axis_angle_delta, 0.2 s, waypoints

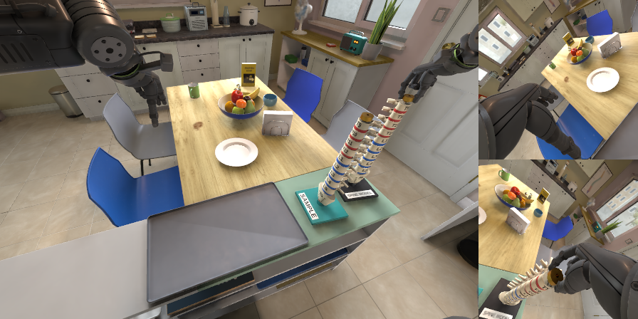R 577 -567 412, 0 1 -100, 98 -19 0, 3, tips -1 29 104, 25 51 105, 6 38 58, -9 35 52, -18 34 48. L 555 119 435, 0 0 -100, -100 0 0, 81, tips 13 10 103, 18 -89 104, 3 -90 105, -11 -90 102, -24 -88 86. Base. Head -8 44. Camera 135 -13 662, 71 -10 -70, -14 -99 0

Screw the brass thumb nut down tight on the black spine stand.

right position: 0.0 0.0 0.0; gripper: 0.0; thumb: 0.8 0.5 0.0; index: -0.5 -0.7 -0.3; middle: 0.0 0.0 0.0; ring: 0.0 0.0 -0.1; little: 0.0 0.0 0.0
left position: 0.0 0.0 0.0; rotation: -1.00 0.07 0.03 0.1
base: 0.0 0.0 0.0
head: -0.1 0.0
